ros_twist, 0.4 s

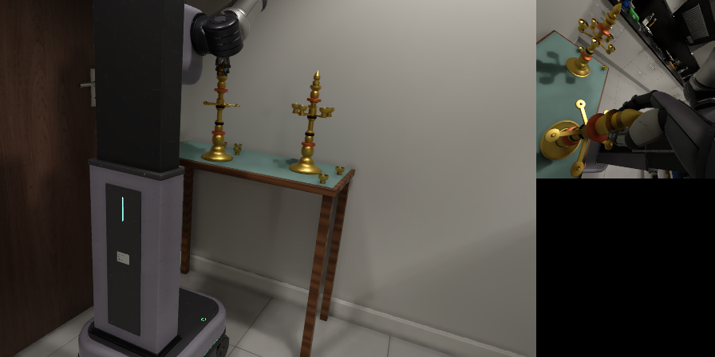R 400 32 1114, 1 0 -100, -45 -89 -1, 31, tips 12 18 105, 20 61 105, 5 61 105, -8 34 55. Base. Camera -908 -721 1089, 90 35 -25, 38 -92 10

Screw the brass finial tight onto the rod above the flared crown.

twist: {linear: {x: 0.001, y: -0.002, z: 0.001}, angular: {x: -0.01, y: 0.01, z: 1.87}}
gripper: {position: 0.031}
thumb: {thumb_x: 0.000, thumb_y: 0.000, thumb_z: 0.000}
index: {index_x: 0.000, index_y: 0.000, index_z: 0.000}
middle: {middle_x: 0.000, middle_y: 0.000, middle_z: 0.000}
ring: {ring_x: 0.000, ring_y: 0.000, ring_z: 0.000}
cmd_vel: {linear: {x: 0.000, y: 0.000}, angular: {z: 0.000}}
